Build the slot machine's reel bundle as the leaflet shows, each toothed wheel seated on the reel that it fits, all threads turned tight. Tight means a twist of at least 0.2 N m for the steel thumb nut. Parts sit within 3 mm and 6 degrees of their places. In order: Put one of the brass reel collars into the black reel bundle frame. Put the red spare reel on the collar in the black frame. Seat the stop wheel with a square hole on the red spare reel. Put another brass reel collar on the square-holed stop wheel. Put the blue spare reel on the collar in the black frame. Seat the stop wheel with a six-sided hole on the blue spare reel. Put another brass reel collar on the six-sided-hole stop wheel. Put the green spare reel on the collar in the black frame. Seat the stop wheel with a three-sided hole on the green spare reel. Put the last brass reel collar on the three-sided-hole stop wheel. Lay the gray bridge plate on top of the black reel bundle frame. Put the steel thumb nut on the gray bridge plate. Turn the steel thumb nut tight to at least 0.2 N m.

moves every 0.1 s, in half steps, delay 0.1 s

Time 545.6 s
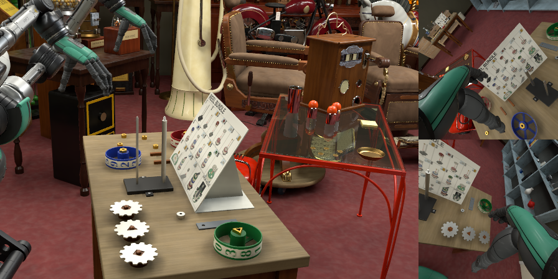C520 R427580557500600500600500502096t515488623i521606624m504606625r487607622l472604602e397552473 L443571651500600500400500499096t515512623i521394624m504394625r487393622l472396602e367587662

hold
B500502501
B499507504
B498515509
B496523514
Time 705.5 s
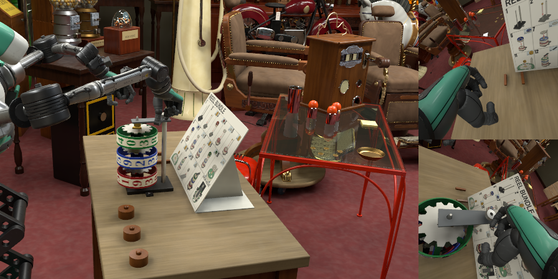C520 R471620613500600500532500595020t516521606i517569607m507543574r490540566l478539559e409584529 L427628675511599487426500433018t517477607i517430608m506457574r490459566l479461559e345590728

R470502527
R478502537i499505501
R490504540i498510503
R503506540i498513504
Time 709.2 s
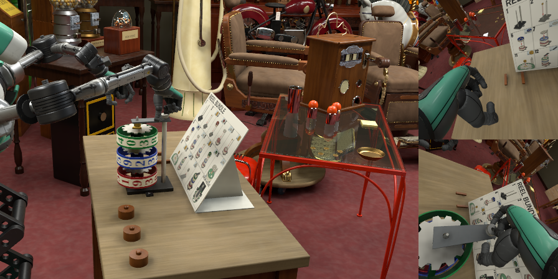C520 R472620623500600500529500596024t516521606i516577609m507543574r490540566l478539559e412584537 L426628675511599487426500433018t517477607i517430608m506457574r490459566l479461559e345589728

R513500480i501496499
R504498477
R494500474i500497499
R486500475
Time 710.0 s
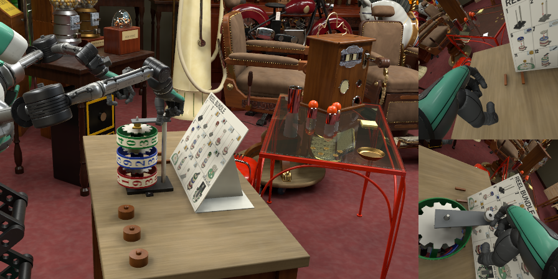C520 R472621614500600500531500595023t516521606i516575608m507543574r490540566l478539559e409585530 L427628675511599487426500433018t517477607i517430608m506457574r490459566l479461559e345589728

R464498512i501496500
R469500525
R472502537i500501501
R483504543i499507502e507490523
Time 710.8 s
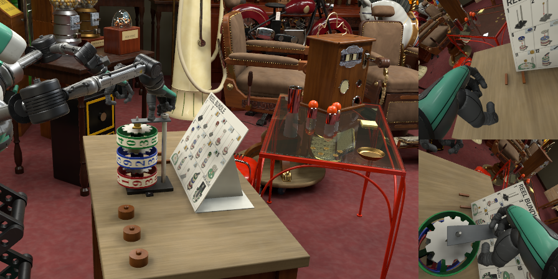C520 R467620622500600500529500596021t516521606i517572608m507543574r490540566l478539559e410583534 L426628676511598487426500433018t517477607i517430608m506457574r490459566l479461559e345590729

R525498503
R523498497
R520500492i500499500
R516500487i501496499
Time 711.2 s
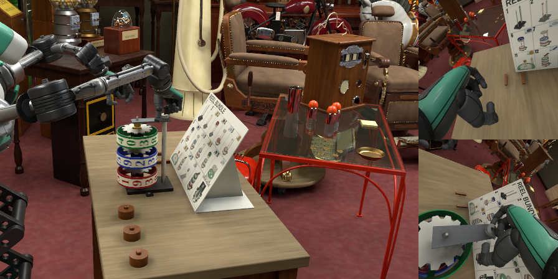C520 R472621622500600500529500596024t517521606i516578609m507543574r490540566l478539559e412584537 L426628675511599487426500433018t517477607i517430608m506457574r490459566l479461559e345590728

R512500480i501495499
R503500475
R496498474i500497499
R488498470i500497499
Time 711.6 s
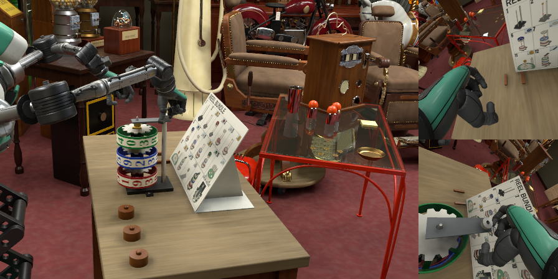C520 R474621618500600500530500595023t516521606i516575608m507543574r490540566l478539559e411585535 L426628675511599487426500433018t517477607i517430608m506457574r490459566l479461559e345590728

R484498465i500496499
R477498468
R468498480i500497500
R463498500e485492478
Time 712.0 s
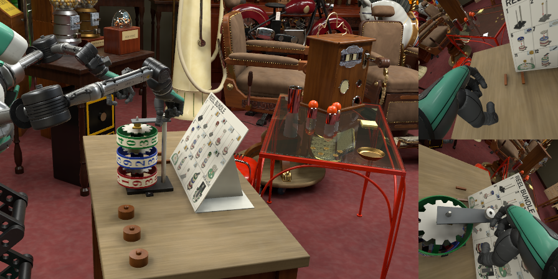C520 R471621612500600500530500595022t516521606i517572607m507543574r490540566l478539559e409586528 L426628675511599487426500433018t517477607i517430608m506457574r490459566l479461559e345590728

R464498517i500499500
R469500530
R479502539i499504501
R492504544i499506501
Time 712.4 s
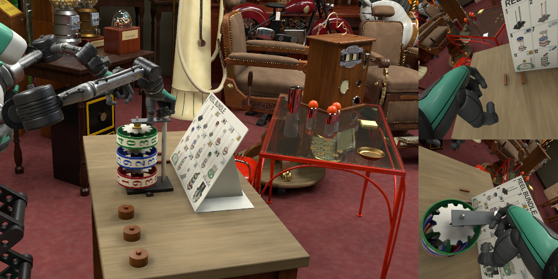C520 R465620614500600501530500595019t516521606i517567606m507543574r490540566l478539559e408584527 L426627675511599487426500433018t517477607i517430608m506457574r490459566l479461559e345590728

R503504544i499507501
R514502540i499506501
R522500532i500501500
R529498525i500499500
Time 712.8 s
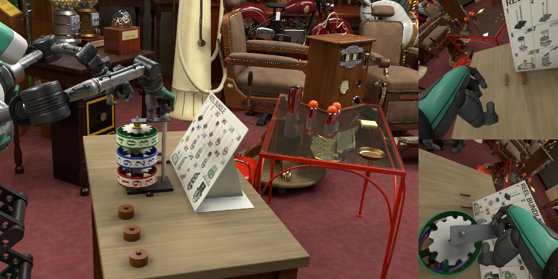C520 R466621623500600500529500596022t516521606i516574608m507543574r490540566l478539559e411583534 L426628675511599487426500433018t517477607i517430608m506457574r490459566l479461559e345590728

R535498518e513498538
R532500511
hold
R504500500
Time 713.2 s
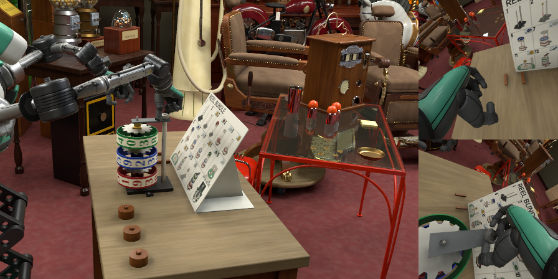C520 R472621626500600500529500596022t517521606i517573607m507543574r490540566l478539559e413584540 L426628675511599487426500433018t517477607i517430608m506457574r490459566l479461559e345590728

hold
hold
hold
Rt500503500i500497500
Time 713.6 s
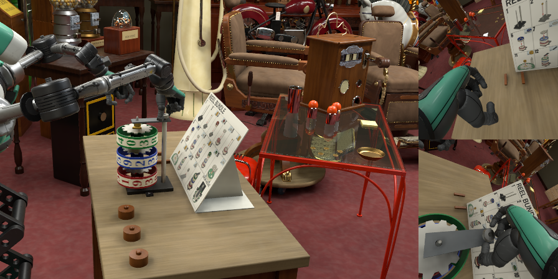C520 R472621626500600500529500596021t517522606i517572607m507543574r490540566l478539559e413584540 L426628675511599487426500433018t517477607i517430608m506457574r490459566l479461559e345590728

R500498500t500503499i500497499l501500500
Rt501510497i502491497m500500498r500501498l501500498
Rt501503500i501496500m499500500r499500500l501500500
Rt500497501i500497501r500500501l500500501
Ri500497502m500500501r500500501
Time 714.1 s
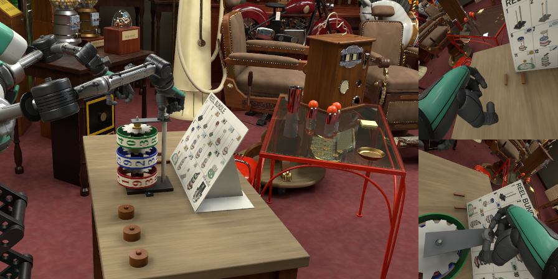C520 R472620626500600500530500596014t517525606i518566607m506543574r490540566l479539559e413584540 L426628675511599487426500433018t517477607i517430608m506457574r490459566l479461559e345590728

Ri500496501
Ri501495500
Ri500495500
Rt500505499i500496498
Rt501514496i502489494m500500498r500500497l500500498
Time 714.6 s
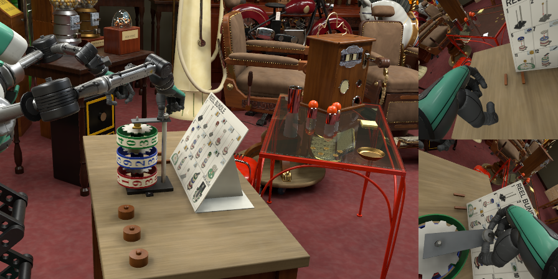C520 R472620626500600500529500596015t517522607i518562608m506543574r490540566l479539560e413583540 L426628675511599487426500433018t517477607i517430608m506457574r490459566l479461559e345590728

Rt502521492i504482488m500500497l501500497
Rt502521491i504481487m500500497r500500497
Rt503522490i505478486m500500497r500500497l501501497
Ri505478487m500500497r500500497
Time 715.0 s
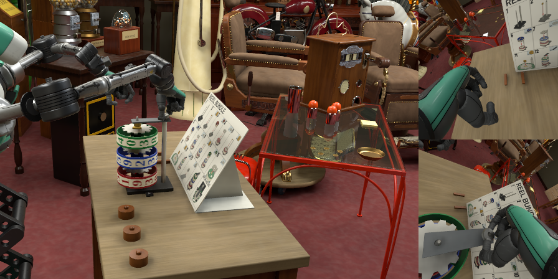C520 R473621626500600500530500596009t517528606i518561607m506543571r490540563l479539557e413584540 L426628675511599487426500433018t517477607i517430608m506457574r490459566l479461559e345590728

Rm500500497r500500497l500500498
Rm500500497r500500497l500500498
hold
R497498503500502500500m500500497r500501497l500501498
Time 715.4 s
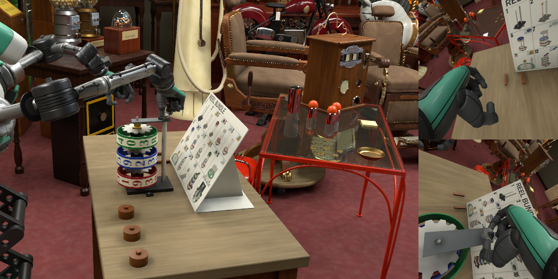C520 R473620626500600500530500596009t516529607i518561608m506543567r490540559l479540554e413584540 L426628675511599487426500433018t517477607i517430608m506457574r490459566l479461559e345590728

R497500503500512500500
R497500503500522500500
R496498501500534500500m500501498r499501499l500501499
R497498503499544498500
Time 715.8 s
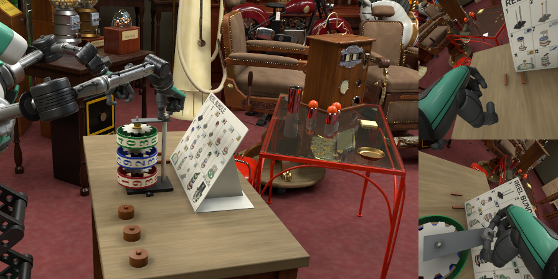C520 R473620625499600500539500592009t516529607i518562608m507544565r490541557l479541552e411582538 L426628675511599487426500433018t517477607i517430608m506457574r490459566l479461559e345590728

R497500503499548498500e481462495
R497500503499548498500t503520488m500501499r500501499l500500499
R496498506500548500500
R496500506500550500500
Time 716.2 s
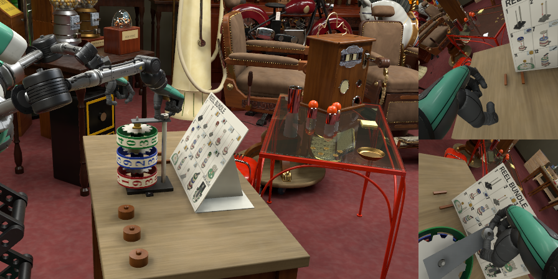C520 R473620625500600500567500574009t516529607i518562608m506545563r490542556l478542551e408575538 L426628675511599487426500433018t517477607i517430608m506457574r490459566l479461559e345589728

R498498505498550501500
R498498505497548499500
R499498507497548499500
R499498507499550498500e494480528
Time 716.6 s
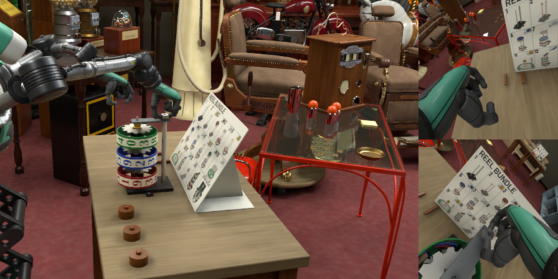C520 R472620625500600500588500548009t516529607i518562608m506545563r490542556l478541551e405569541 L426628675511599487426500433018t517477607i517430608m506457574r490459566l479461559e345589728

R499500507499550498500
R499500507500548500500
R499498507498548501500e504492537
R499498509498548501500
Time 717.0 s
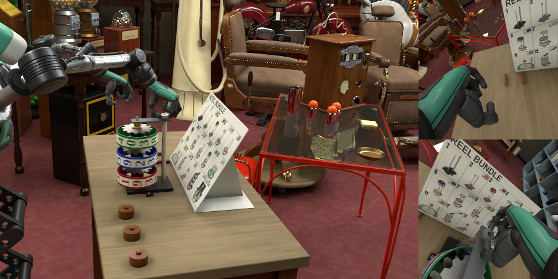C520 R472620624500600501599500516009t516529607i518562608m506545563r490542556l478541551e405567547 L426627675511599487426500433018t517477607i517430608m506457574r490459566l479461559e345589728

R499500509497548499500
R499500509499550498500
R499500509498550501500
R499500509498548501500
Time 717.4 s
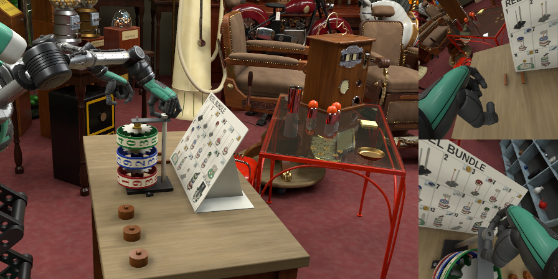C520 R472620624500600501598500481009t515529607i518562608m506545563r490542556l478541551e405565555 L426627675511599487426500433018t517477607i517430608m506457574r490459566l479461559e345589728

R499500509498548501500
R499500509500548500500
R501500508500548500500
R501500508498548501500e513526549
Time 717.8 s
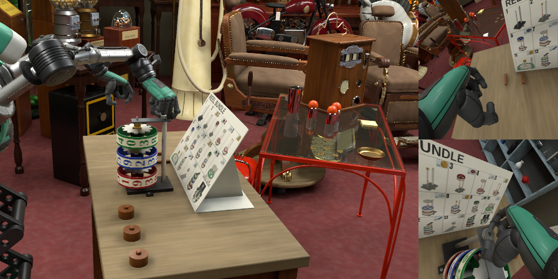C520 R471620624500600501587500450009t514529607i518562608m506545563r490542556l478541551e406566564 L426627675511599487426500433018t517477607i517430608m506457574r490459566l479461559e345589728

R501500508498550501500e519536548
R501500508498548501500
R501500508498542501500
R500500506500532500500t507519488i505477486r500501500
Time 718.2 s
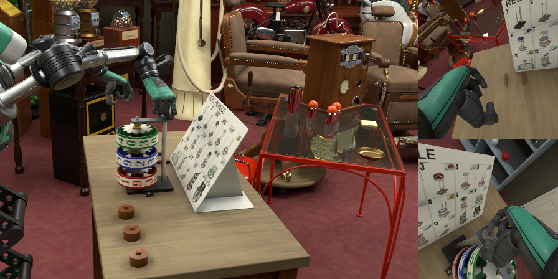C520 R471620625500600500566500425009t513530607i518562608m506545563r490542556l478541551e408571573 L426627675511599487426500433018t517477607i517430608m506457574r490459566l479461559e345589728

R500500506500518500500
hold
hold
R502500506500514500500
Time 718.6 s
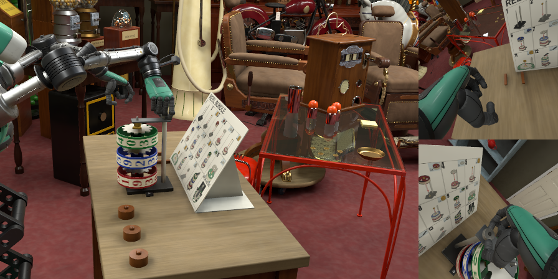C520 R471620625500600500557500418009t513530607i518562609m506545563r490543556l478541551e408572575 L426628675511599487426500433018t517477607i517430608m506457574r490459566l479461559e345589728

R501500508500528500500
R501500508498536501500
R500500506498534501500t508519488i505477486
R500500504501522502500
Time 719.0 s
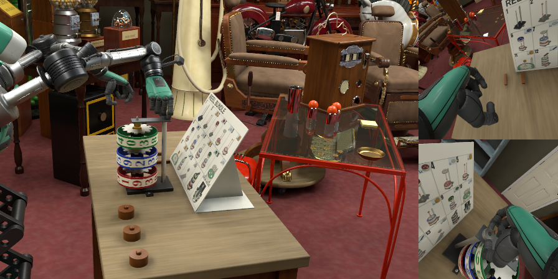C520 R471620625500600500541500409009t514530607i518562609m506545563r490543556l478541551e408576582 L426628675511599487426500433018t517477607i517430608m506457574r490459566l479461559e345589728

hold
R498500505500502500500
hold
R500500504
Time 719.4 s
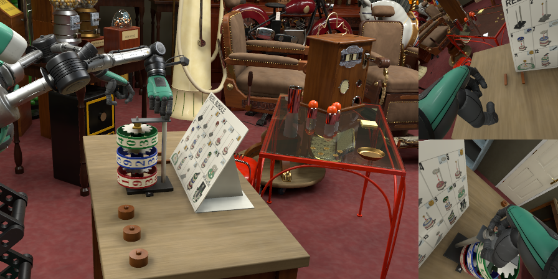C520 R471620625500600500535500406009t515530607i518562609m506545563r490543556l478541551e408577583 L426628675511599487426500433018t517477607i517430608m506457574r490459566l479461559e345589728

R499500503
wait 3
R500500500500500500500
hold
hold
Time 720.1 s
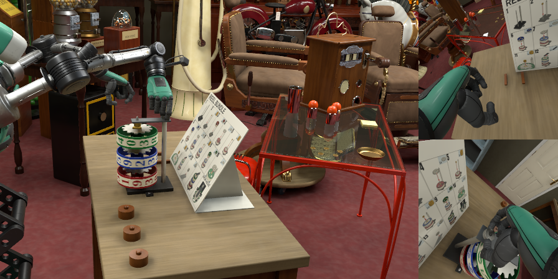C520 R471620625500600500536500407009t516530607i518562609m506545563r490543556l478541551e408577583 L426628675511599487426500433018t517477607i517430608m506457574r490459566l479461559e345589728

hold
Rt507520489i505478487
Rt503510496i502488495
Rt499500500i500499500
Rt500499500i500501500
Rt500498499
Rt501498499i500501499
Rt501497499i500502499
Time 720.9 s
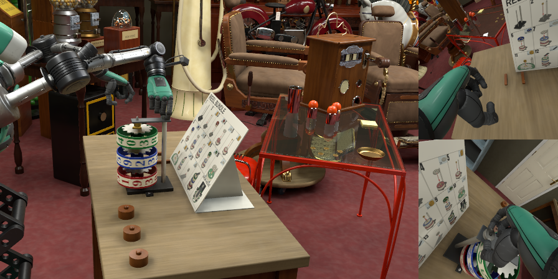C520 R471620625500600500536500407013t515527607i517565609m506545563r490543556l478541551e408577583 L426628675511599487426500433018t517477607i517430608m506457574r490459566l479461559e345589728

Rt501494501i499506499m500499505r500500503l500499501
Rt501495500m500499506r500498506l501498505
Rt501499500i499503500m500500506r500499504l501499504
Rt501502499i500500499m500500506r500498506l501499503
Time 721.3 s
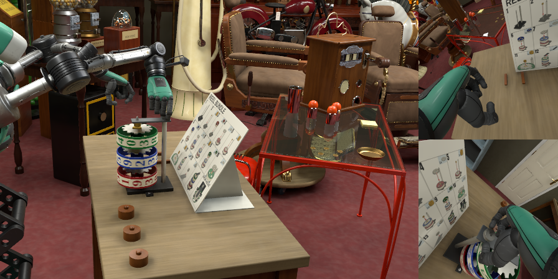C520 R471620625500600500535500407020t516522607i517570608m506544568r490542561l478540555e408577583 L426628675511599487426500433018t517477607i517430608m506457574r490459566l479461559e345589728

R499498503500488500500m500499505r500498503l500500502
R500500504500468500500i500499500m500499504r500498503
R501500504500450500500r500500502l500500502
R503500501500438500500m500500501r500500502
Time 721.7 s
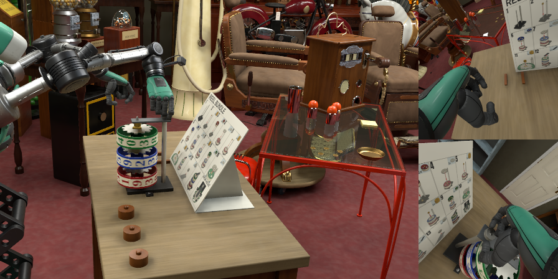C520 R472621626500600499553500415017t517524606i517569608m506543573r490540565l478539557e409574578 L426628675511598487426500433018t517477607i517430608m506457574r490459566l479461559e345589728

R502498499502428499500l500500502e499472423
R502498499502420499500
R499498498502412499500l501500502
R500498500503408501500e497494406
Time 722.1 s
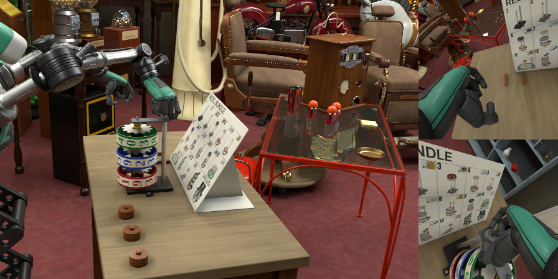C520 R472621626500600499590500456017t517524606i517569608m506543574r490540566l478539559e409570561 L426628675511598487426500433018t517477607i517430608m506457574r490459566l479461559e345589728

R502498499503406501500
R502498499502404499500
R502502499502404499500
R504500499503406501500e506542435
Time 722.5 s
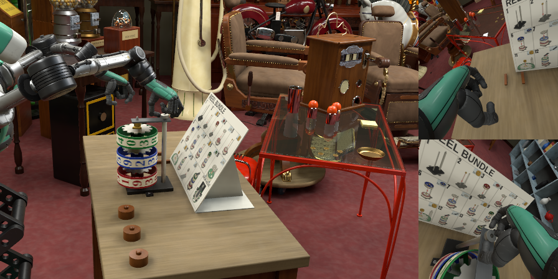C520 R472620626500600499598500521017t517524606i517569608m506543574r490540566l479539560e409574544 L426628675511598487426500433018t517477607i517430608m506457574r490459566l479461559e345589728

R504500499501408502500
R504500499503410501500t500501500
R504500499503416501500
R504500499503424501500t500501500e514538497
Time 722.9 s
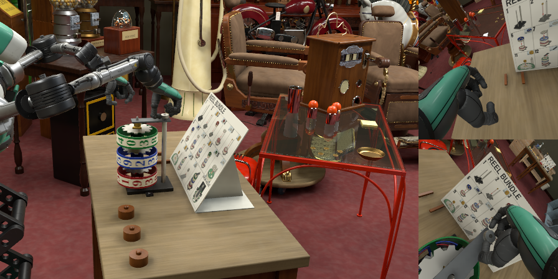C520 R472620626500600499567500574017t517524607i517569608m506543574r490540566l479539560e412583537 L426628675511598487426500433018t517477607i517430608m506457574r490459566l479461559e345589728

R503502501501432502500
R501502502501440502500i500499500
R499502503501458502500i501495500
hold
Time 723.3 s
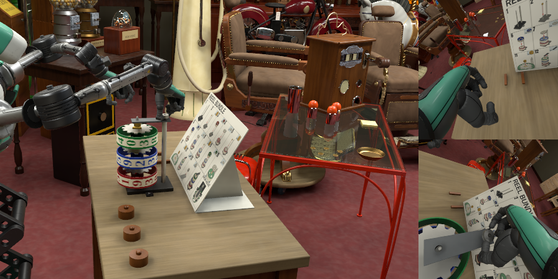C520 R472620626500600499531500595017t517524607i517568608m506543574r490540566l479539560e414589540 L426628675511599487426500433018t517477607i517430608m506457574r490459566l479461559e345589728

Ri501495500
Ri501495500
Ri500495500
R500500500500500500500i500497500
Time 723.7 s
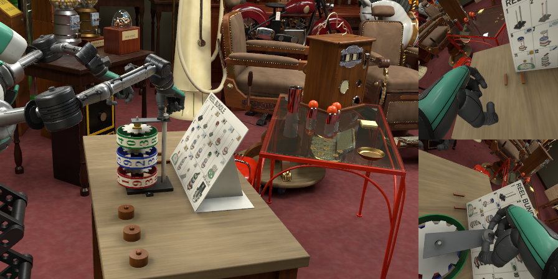C520 R472620626500600500530500595013t517524607i518562609m506543574r490540566l479539560e415589540 L426628675511599487426500433018t517477607i517430608m506457574r490459566l479461559e345589728

Rt501510496i501492495m500500499r500500499l500500499
Rt501519492i503485490m500500497r500500497l500500497
Rt502524489i504480486
Ri504480487m500500497r500500497
Rt503523489i505479487m500500497r500500497l501501498
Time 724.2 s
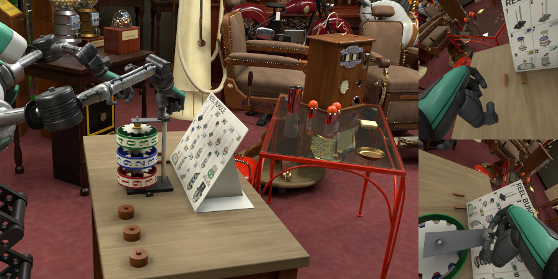C520 R472621626500600500530500596010t517528606i519561607m507544571r490540563l479539557e415589540 L426628675511599487426500433018t517477607i517430608m506457574r490459566l479461559e345589728

Rm500500497l501501498
Ri504479487m500500497r500500497l501501498
Rm500500497r500500497l500500498
hold
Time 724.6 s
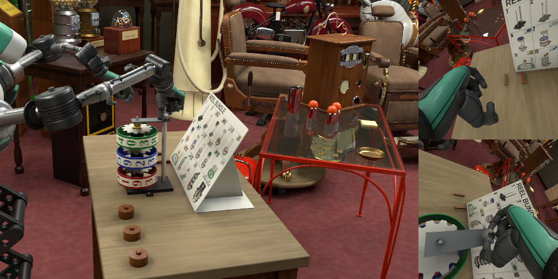C520 R472620626500600500529500596009t516528607i518562607m507544567r490540560l479540554e415589540 L426628675511599487426500433018t517477607i517430608m506457574r490459566l479461559e345589728

R501500504500508500500m500500497r500501497l500500498
R501500504500518500500
R501500502500532500500
R499498503500542500500t504522488m500501498r499501499l500501499e488478486
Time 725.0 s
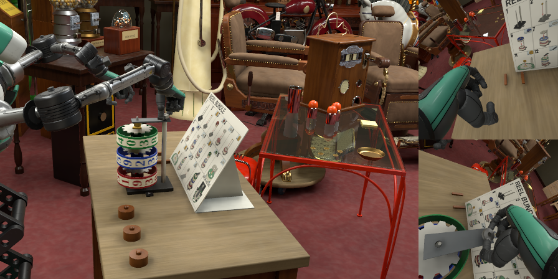C520 R473621626500600500537500593009t516528607i518561607m507544564r490541557l479540552e414588538 L426628675511599487426500433018t517477607i517430608m506457574r490459566l479461559e345589728

R498498505500548500500
R498498505500548500500
R498498505499548498500r500502499e487468499
R498498505499550498500
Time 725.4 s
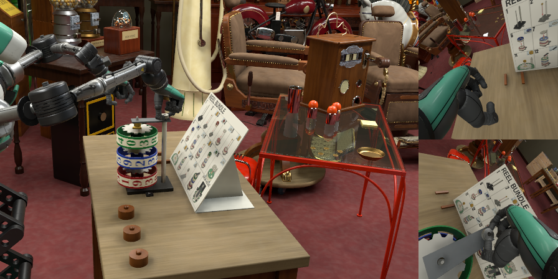C520 R473621625499600500564500577009t513529607i518561607m507545563r490541557l478541552e411583536 L426628675511599487426500433018t517477607i517430608m506457574r490459566l479461559e345589728

R498498505500550500500
R498498505500550500500
R495498509498542501500
R490496513497530499500t510519489i504483490l500500499
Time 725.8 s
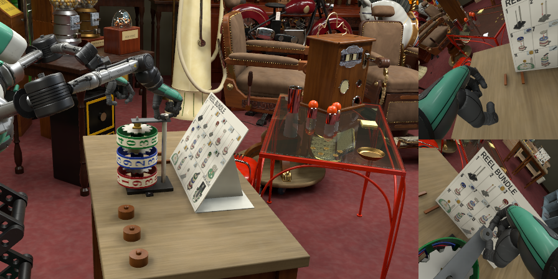C520 R474621624499600501586500551005t512532605i519558606m507545563r490543556l478541551e410578538 L427628674511599487426500433018t517477607i517430608m506457574r490459566l479461559e345589728

R489496515499520498500
R487494520499516498500t508519490i504482490e496482517
R487494522497514499500e495480519
R487494522497514499500
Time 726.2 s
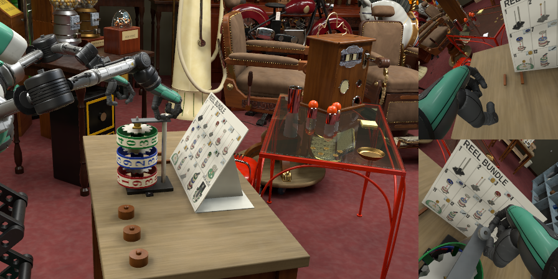C520 R474621623500600501593500537000t512536604i519554606m507545562r490543556l478541551e409576540 L427628674511599487426500433018t517477607i517430608m506457574r490459566l479461559e345589728

R484494524498522501500t508517490i504482488
R479492523499534498500t508515492i504483489
R479494523497544499500
R479494523497546499500t509516490i504481487
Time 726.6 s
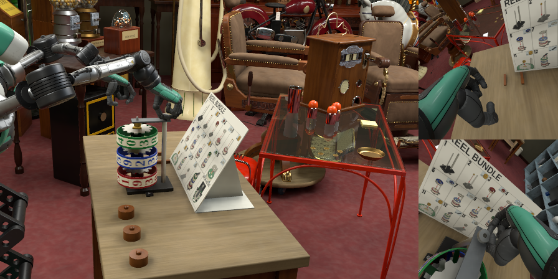C520 R475621623499600501598500518000t511543603i520551606m507545562r490543556l478541551e409574544 L427628674511599487426500433018t517477607i517430608m506457574r490459566l479461559e345589728

R479494523497548499500
R477494524497546497500t510514490i504481487e495476553
R477494524497546497500e495478558
R478494526497546499500t511514491i504480485e496484560
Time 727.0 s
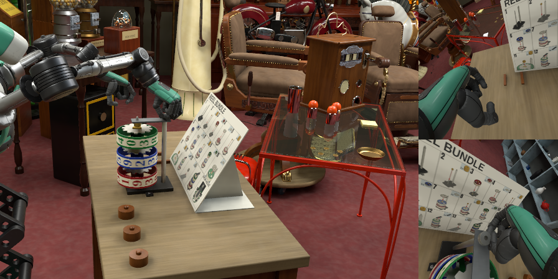C520 R475621623499600501599501484000t509548601i520549606m507545562r490543556l478541551e409570552 L427628674511599487426500433018t517477607i517430608m506457574r490459566l479461559e345589728

R478494526497548499500
R481494527497546499500
R481496527496546500500t512512491i505480483
R481498527496546500500
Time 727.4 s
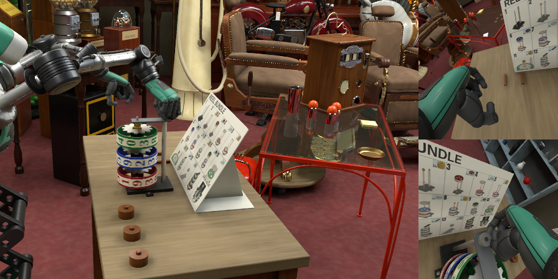C520 R474620622500600501588501452000t509553600i520549608m507545562r490543556l478541551e409570561 L427628674511599488426500433018t517477607i517430608m506457574r490459566l479461559e345589728

R481500529497546499500t511510494
R481500529497546499500i505479481e496508566
R483502528497542499500e495508562
R483504526498534501500
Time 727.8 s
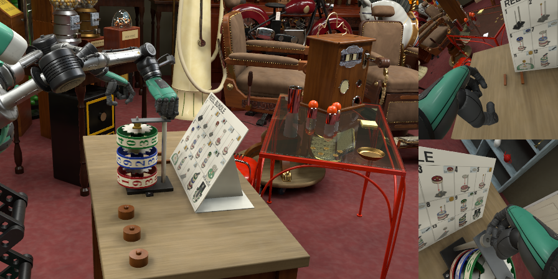C520 R474620623500600501567501426000t510557599i520550609m507545563r490543556l478541551e408571572 L427628674511599488426500433018t517477607i517430608m506457574r490459566l479461559e345589728

R484504526498522501500i505478479
R484504526
hold
hold
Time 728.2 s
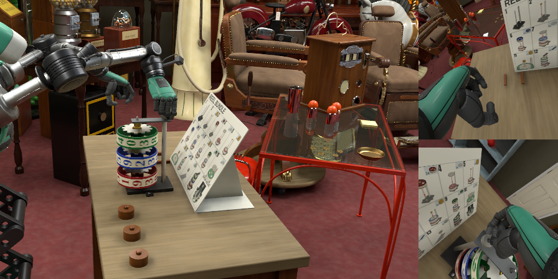C520 R473620623499600501556501417000t510557599i520550609m507545563r490543556l478541551e409573575 L427628674511599487426500433018t517477607i517430608m506457574r490459566l479461559e345589728

R484502526t510506495i505479480
R484500526t508502498i503483485m500500502r500499502l500499501
R484498526t505491503i501496494m500499507r500498507l501498505
Rt506477507i499510498m500499507r500499506l501497506
Rt506469507i497517498r500499504l501499507
Rt504461507i496519496r500500502
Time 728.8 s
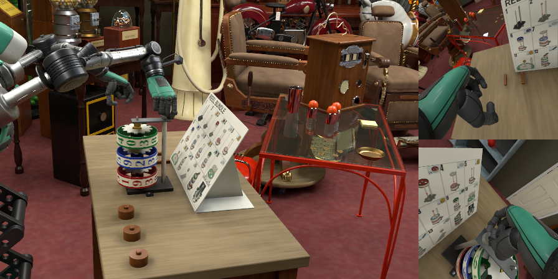C520 R472619625499600501557501418000t515547599i519562610m507544569r490541562l479539557e408573576 L426628675511599487426500433018t517477607i517430608m506457574r490459566l479461559e345589728

Rt504464507i498513496m500500506r500500502
Rt505471503i499508498r500500502
Rt502496501i500500501r500500502l500500501
Rt499507499i500497501
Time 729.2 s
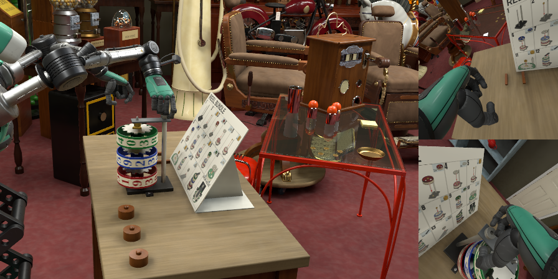C520 R472620626499600500557500418033t519512608i516575607m507544574r490541564l479539559e408573577 L426628675511599487426500433018t517477607i517430608m506457574r490459566l479461559e345589729

Rt498511498r500499501
Rr500499501
Rt499503500i500499500
Rt499501500
